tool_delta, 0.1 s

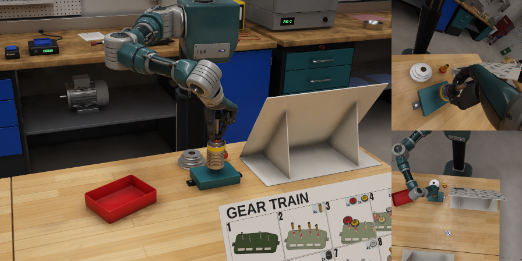R 67 566 1242, 2 100 -1, 49 0 87, 29, tips 16 25 124, 24 69 125, 6 69 125, -10 43 56, -22 42 51. Base. Camera 1583, 1 41 91, 100 -1 0

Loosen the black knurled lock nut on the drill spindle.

R500501500500502445485t501516496i499492498m500493498r499500499l501499501 B500500500
